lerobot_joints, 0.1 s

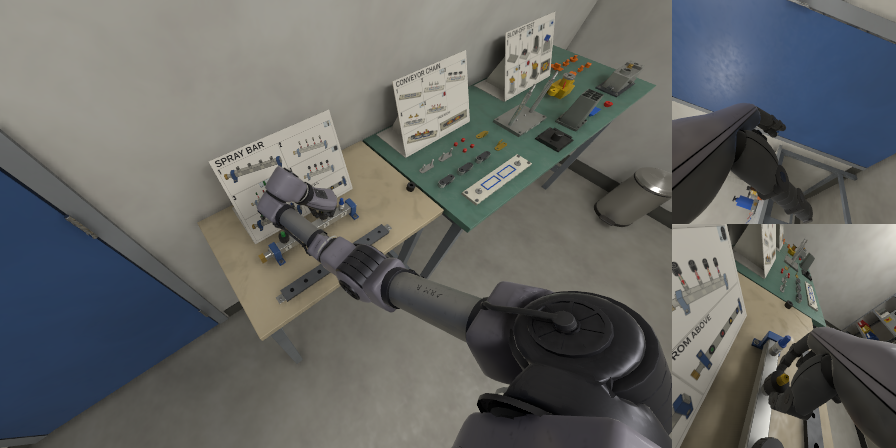R joints 42 8 45 -28 -104 113, 552 -451 941, 0 0 -100, -53 -85 0, 16, tips 16 25 124, 22 68 126, 5 45 63, -12 43 56, -28 40 51. L joints -10 24 110 154 41 -161, 503 376 929, 42 55 -72, -89 9 -45, 96, tips 15 12 123, 26 -105 124, 5 -106 125, -16 -106 122, -40 -102 103. Torso joints 554. Base. Head -53 56. Camera 203 -57 1655, 34 -45 -83, -80 -60 0
{"right_j1.pos": 42.5, "right_j2.pos": 7.8, "right_j3.pos": 44.7, "right_j4.pos": -27.9, "right_j5.pos": -103.6, "right_j6.pos": 113.2, "right_grip.pos": 17, "right_thumb_x.pos": 15.8, "right_thumb_y.pos": 25.0, "right_thumb_z.pos": 124.2, "right_index_x.pos": 22.3, "right_index_y.pos": 67.5, "right_index_z.pos": 125.6, "right_middle_x.pos": 5.0, "right_middle_y.pos": 44.7, "right_middle_z.pos": 62.6, "right_ring_x.pos": -11.8, "right_ring_y.pos": 43.3, "right_ring_z.pos": 55.6, "right_little_x.pos": -27.7, "right_little_y.pos": 39.8, "right_little_z.pos": 50.9, "left_j1.pos": -9.8, "left_j2.pos": 24.1, "left_j3.pos": 110.0, "left_j4.pos": 154.1, "left_j5.pos": 41.1, "left_j6.pos": -160.8, "left_grip.pos": 100, "left_thumb_x.pos": 15.0, "left_thumb_y.pos": 12.0, "left_thumb_z.pos": 123.1, "left_index_x.pos": 25.9, "left_index_y.pos": -105.4, "left_index_z.pos": 124.4, "left_middle_x.pos": 5.0, "left_middle_y.pos": -106.2, "left_middle_z.pos": 125.3, "left_ring_x.pos": -16.1, "left_ring_y.pos": -106.3, "left_ring_z.pos": 121.7, "left_little_x.pos": -39.7, "left_little_y.pos": -102.0, "left_little_z.pos": 103.2, "t1.pos": 553.7, "forward.pos": 0.0, "left.pos": 0.0, "turn_left.pos": 0.0, "pan.pos": -52.9, "tilt.pos": 56.1}

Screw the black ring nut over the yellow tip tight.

{"right_j1.pos": 34.4, "right_j2.pos": 8.0, "right_j3.pos": 58.3, "right_j4.pos": -30.2, "right_j5.pos": -97.8, "right_j6.pos": 95.3, "right_grip.pos": 17, "right_thumb_x.pos": 15.8, "right_thumb_y.pos": 24.0, "right_thumb_z.pos": 124.2, "right_index_x.pos": 22.3, "right_index_y.pos": 68.5, "right_index_z.pos": 125.6, "right_middle_x.pos": 5.0, "right_middle_y.pos": 44.5, "right_middle_z.pos": 62.8, "right_ring_x.pos": -11.6, "right_ring_y.pos": 43.4, "right_ring_z.pos": 55.6, "right_little_x.pos": -27.3, "right_little_y.pos": 39.4, "right_little_z.pos": 51.0, "left_j1.pos": -9.9, "left_j2.pos": 24.1, "left_j3.pos": 110.0, "left_j4.pos": 154.1, "left_j5.pos": 41.1, "left_j6.pos": -160.7, "left_grip.pos": 100, "left_thumb_x.pos": 15.0, "left_thumb_y.pos": 12.0, "left_thumb_z.pos": 123.1, "left_index_x.pos": 25.9, "left_index_y.pos": -105.4, "left_index_z.pos": 124.4, "left_middle_x.pos": 5.0, "left_middle_y.pos": -106.2, "left_middle_z.pos": 125.3, "left_ring_x.pos": -16.1, "left_ring_y.pos": -106.3, "left_ring_z.pos": 121.7, "left_little_x.pos": -39.7, "left_little_y.pos": -102.0, "left_little_z.pos": 103.2, "t1.pos": 553.7, "forward.pos": 0.1, "left.pos": 0.0, "turn_left.pos": 0.0, "pan.pos": -52.9, "tilt.pos": 56.1}
